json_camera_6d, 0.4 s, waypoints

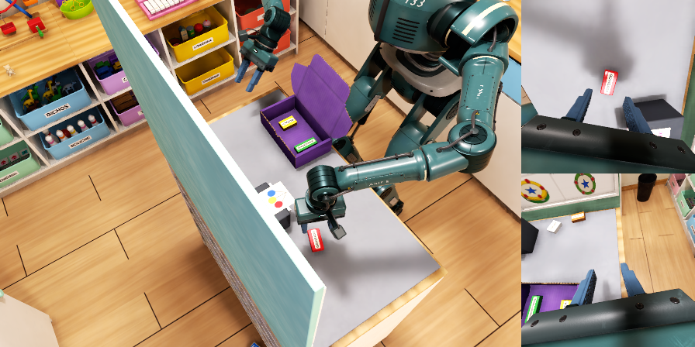R -50 -276 1276, -47 78 42, -65 -63 44, 44. L 142 131 1045, 6 53 84, -99 17 -3, 56. Base. Camera 1859, -6 -53 -85
{"right": {"position": [-0.050, -0.276, 1.276], "rotation": [-0.605, 0.069, -0.793, -0.646, -0.625, 0.438], "gripper": 0.044}, "left": {"position": [0.142, 0.131, 1.045], "rotation": [0.158, 0.830, -0.535, -0.986, 0.165, -0.034], "gripper": 0.056}, "base": [0.000, 0.000, 0.000]}

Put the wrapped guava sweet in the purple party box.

{"right": {"position": [-0.050, -0.276, 1.276], "rotation": [-0.604, 0.071, -0.794, -0.647, -0.625, 0.436], "gripper": 0.044}, "left": {"position": [0.145, 0.168, 1.098], "rotation": [0.166, 0.828, -0.535, -0.984, 0.173, -0.039], "gripper": 0.056}, "base": [0.000, 0.000, 0.000]}
